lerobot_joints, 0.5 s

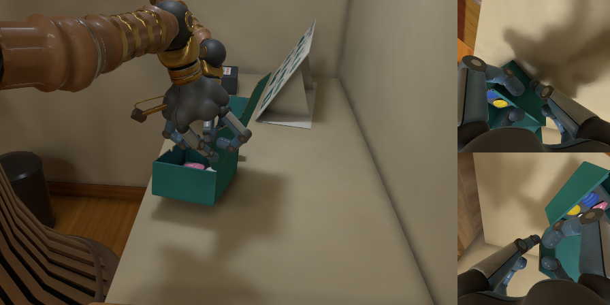R joints 89 85 -108 139 58 -78 11, 485 -416 211, 25 -9 -96, 72 69 12, 8, tips 0 7 175, 34 0 132, 1 34 132, -34 0 132. L joints 22 70 -111 90 91 -49 -49, 571 -120 34, -17 -43 -88, 34 82 -47, 20, tips 0 0 179, 35 0 132, -2 -40 126, -34 0 132. Torso joints 407. Base. Camera 252 -1121 689, 30 79 -53, 94 -34 3
{"right_j1.pos": 88.8, "right_j2.pos": 84.7, "right_j3.pos": -107.7, "right_j4.pos": 138.6, "right_j5.pos": 57.9, "right_j6.pos": -77.8, "right_j7.pos": 11.4, "right_grip.pos": 4, "right_thumb_x.pos": 0.0, "right_thumb_y.pos": 6.9, "right_thumb_z.pos": 175.1, "right_index_x.pos": 33.8, "right_index_y.pos": 0.0, "right_index_z.pos": 132.4, "right_middle_x.pos": 0.6, "right_middle_y.pos": 34.3, "right_middle_z.pos": 132.2, "right_ring_x.pos": -33.6, "right_ring_y.pos": 0.5, "right_ring_z.pos": 131.6, "left_j1.pos": 22.3, "left_j2.pos": 70.2, "left_j3.pos": -111.0, "left_j4.pos": 89.5, "left_j5.pos": 90.8, "left_j6.pos": -49.3, "left_j7.pos": -49.1, "left_grip.pos": 10, "left_thumb_x.pos": 0.0, "left_thumb_y.pos": -0.3, "left_thumb_z.pos": 179.0, "left_index_x.pos": 34.6, "left_index_y.pos": -0.4, "left_index_z.pos": 132.4, "left_middle_x.pos": -1.5, "left_middle_y.pos": -39.9, "left_middle_z.pos": 126.4, "left_ring_x.pos": -34.4, "left_ring_y.pos": 0.1, "left_ring_z.pos": 132.1, "t1.pos": 406.9, "forward.pos": 0.0, "left.pos": 0.0, "turn_left.pos": 0.0}

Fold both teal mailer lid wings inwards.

{"right_j1.pos": 97.0, "right_j2.pos": 87.2, "right_j3.pos": -98.9, "right_j4.pos": 132.7, "right_j5.pos": 77.9, "right_j6.pos": -78.4, "right_j7.pos": 9.1, "right_grip.pos": 7, "right_thumb_x.pos": 0.0, "right_thumb_y.pos": 0.8, "right_thumb_z.pos": 178.6, "right_index_x.pos": 34.5, "right_index_y.pos": 0.2, "right_index_z.pos": 133.0, "right_middle_x.pos": 0.4, "right_middle_y.pos": 34.0, "right_middle_z.pos": 132.0, "right_ring_x.pos": -33.9, "right_ring_y.pos": 0.4, "right_ring_z.pos": 131.9, "left_j1.pos": 20.9, "left_j2.pos": 70.0, "left_j3.pos": -112.0, "left_j4.pos": 88.3, "left_j5.pos": 89.7, "left_j6.pos": -49.5, "left_j7.pos": -48.1, "left_grip.pos": 10, "left_thumb_x.pos": 0.0, "left_thumb_y.pos": -0.3, "left_thumb_z.pos": 179.0, "left_index_x.pos": 34.7, "left_index_y.pos": -0.5, "left_index_z.pos": 132.4, "left_middle_x.pos": 1.0, "left_middle_y.pos": -36.7, "left_middle_z.pos": 141.5, "left_ring_x.pos": -34.4, "left_ring_y.pos": -0.1, "left_ring_z.pos": 132.3, "t1.pos": 405.6, "forward.pos": 0.0, "left.pos": 0.1, "turn_left.pos": 0.0}
